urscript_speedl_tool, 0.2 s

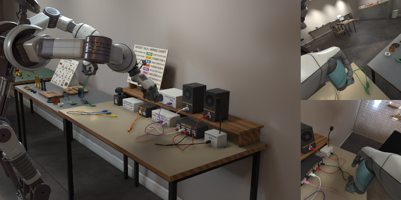R 10 533 1968, 21 97 15, 58 0 -82, 20, tips 24 30 133, 25 86 135, 9 54 93. L -440 528 2660, -7 98 20, 96 1 29, 0, tips 24 -49 134, 28 -64 137, 9 -56 79. Base. Camera 1571, 0 26 97, 100 0 0

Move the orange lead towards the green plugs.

speedl(in_tool([0.000, 0.000, 0.000, 0.00, 0.00, 0.00]), a=5) # right
rq_move(212) # right
set_thumb([0.000, 0.000, 0.000]) # right
set_index([0.000, 0.000, 0.000]) # right
set_middle([0.000, 0.000, 0.000]) # right
speedl(in_tool([-0.078, -0.134, 0.207, 0.00, 0.00, 0.00]), a=5) # left
rq_move(254) # left
set_thumb([0.000, 0.000, 0.000]) # left
set_index([0.000, 0.000, 0.000]) # left
set_middle([0.000, 0.000, 0.000]) # left
set_base([0.000, 0.000, 0.00])
